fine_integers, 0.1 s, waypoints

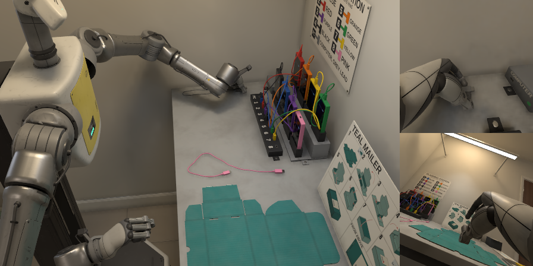R 275 -237 100, 84 31 -44, 47 -2 88, 9, tips 17 33 122, 18 68 124, 7 47 81, -11 44 71. L 680 576 3, 49 11 -87, 22 -98 0, 7, tips 17 -34 122, 18 -68 123, 7 -47 80, -11 -43 71. Base. Camera 398 -912 1025, 4 76 -65, 100 -8 -4
27511,-23718,9960,14770,17560,12451,893,1674,3259,12199,1802,6840,12378,716,4705,8060,-1067,4382,7149,68001,57619,327,-29638,-3256,-7907,740,1695,-3372,12163,1839,-6779,12312,678,-4685,8011,-1058,-4346,7119,0,0,0

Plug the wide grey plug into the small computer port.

27511,-23718,9960,14784,17513,12534,934,1691,3265,12201,1793,6827,12377,709,4708,8071,-1082,4398,7121,67786,57436,-673,-29694,-3021,-7892,783,1697,-3328,12214,1822,-6809,12339,702,-4708,7951,-1059,-4352,7039,2,6,3
